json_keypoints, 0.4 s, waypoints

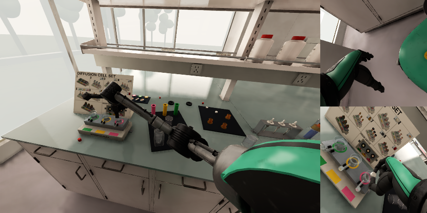R 645 -120 963, 1 0 -100, 93 -37 1, 6, tips 18 32 106, 18 61 108, 6 45 63, -10 43 56, -22 41 51. L 131 312 419, -13 16 -98, -99 7 14, 96, tips 15 12 123, 21 -106 124, 4 -106 125, -13 -107 122, -28 -104 102. Base. Head -32 28. Camera 121 -48 1344, 70 -47 -54, -53 -85 5
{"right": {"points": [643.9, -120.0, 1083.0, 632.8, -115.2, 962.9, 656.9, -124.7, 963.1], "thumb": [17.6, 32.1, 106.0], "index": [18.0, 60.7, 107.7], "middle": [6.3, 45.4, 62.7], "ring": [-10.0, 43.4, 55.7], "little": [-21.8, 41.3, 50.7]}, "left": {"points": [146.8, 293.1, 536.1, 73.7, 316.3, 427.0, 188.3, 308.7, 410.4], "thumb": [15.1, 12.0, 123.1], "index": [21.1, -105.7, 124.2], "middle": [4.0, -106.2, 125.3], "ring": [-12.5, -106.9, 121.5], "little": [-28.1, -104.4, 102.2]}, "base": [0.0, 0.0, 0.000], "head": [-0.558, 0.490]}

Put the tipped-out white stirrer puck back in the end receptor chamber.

{"right": {"points": [643.5, -121.0, 1071.0, 635.7, -116.4, 950.9, 654.3, -123.8, 951.1], "thumb": [17.5, 35.6, 104.0], "index": [19.1, 54.5, 104.7], "middle": [6.3, 45.4, 62.6], "ring": [-10.2, 43.7, 55.5], "little": [-21.4, 41.3, 50.7]}, "left": {"points": [146.8, 293.0, 536.0, 73.7, 316.2, 427.0, 188.3, 308.6, 410.4]}}
